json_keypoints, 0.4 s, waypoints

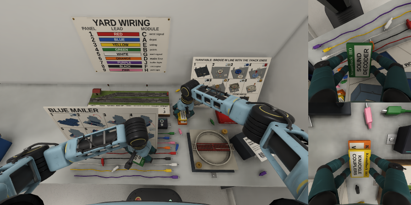R 545 -156 830, 0 0 -100, -2 100 0, 42, tips 19 -29 131, 19 29 131, -19 29 131, -19 -29 131. L 299 58 904, 0 0 -100, 40 92 0, 49, tips 19 32 131, 19 -33 131, -19 -33 131, -19 33 131. Base. Head 1 53. Camera 128 1 1503, 60 1 -80, 2 -100 0
{"right": {"points": [544.8, -156.5, 949.9, 545.5, -187.1, 829.8, 544.5, -125.1, 830.1], "thumb": [18.7, -28.8, 130.7], "index": [18.6, 29.3, 130.9], "middle": [-18.6, 29.4, 130.8], "ring": [-18.6, -28.9, 130.9]}, "left": {"points": [299.1, 57.3, 1023.8, 313.2, 89.5, 903.9, 285.6, 26.2, 903.6], "thumb": [18.5, 32.3, 130.8], "index": [18.6, -33.0, 130.9], "middle": [-18.6, -32.7, 131.0], "ring": [-18.6, 32.6, 131.1]}, "base": [0.0, 0.0, 0.000], "head": [0.015, 0.930]}

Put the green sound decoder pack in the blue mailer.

{"right": {"points": [544.7, -156.5, 950.1, 545.4, -179.6, 830.0, 544.6, -132.6, 830.1], "thumb": [18.7, -18.2, 128.3], "index": [18.6, 12.8, 126.3], "middle": [-18.6, 13.1, 127.0], "ring": [-18.6, -12.6, 127.1]}, "left": {"points": [307.0, 62.9, 1031.7, 309.5, 90.5, 911.9, 305.8, 36.4, 911.6], "thumb": [18.5, 21.7, 129.0], "index": [18.6, -16.1, 127.8], "middle": [-18.6, -15.9, 127.9], "ring": [-18.6, 16.3, 128.3]}, "base": [-0.1, 0.0, 0.000]}
